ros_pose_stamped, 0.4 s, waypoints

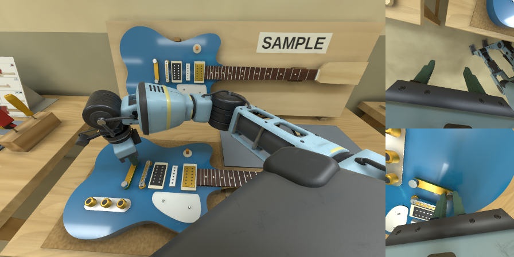R 496 2 917, 0 0 -100, 100 0 0, 16. L 354 400 1031, 0 0 -100, -59 -81 0, 70. Base. Head -32 45. Camera 187 -43 1303, 60 -37 -71, -53 -85 0
right_pose: {position: {x: 0.4956, y: 0.0021, z: 0.9168}, orientation: {x: -0.706, y: -0.708, z: 0.000, w: 0.000}}
right_gripper: {position: 0.0161}
left_pose: {position: {x: 0.3544, y: 0.3997, z: 1.0313}, orientation: {x: -0.950, y: 0.312, z: 0.002, w: 0.002}}
left_gripper: {position: 0.0695}
base: {forward: 0.0000, left: 0.0000, turn_left: 0.000}
head: {pan: -0.557, tilt: 0.785}

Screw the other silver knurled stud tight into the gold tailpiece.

right_pose: {position: {x: 0.4958, y: 0.0021, z: 0.9168}, orientation: {x: -0.659, y: -0.752, z: 0.000, w: 0.000}}
right_gripper: {position: 0.0311}
left_pose: {position: {x: 0.3545, y: 0.3996, z: 1.0315}, orientation: {x: -0.950, y: 0.312, z: 0.002, w: 0.002}}
left_gripper: {position: 0.0691}
base: {forward: 0.0000, left: 0.0001, turn_left: 0.000}
head: {pan: -0.555, tilt: 0.785}
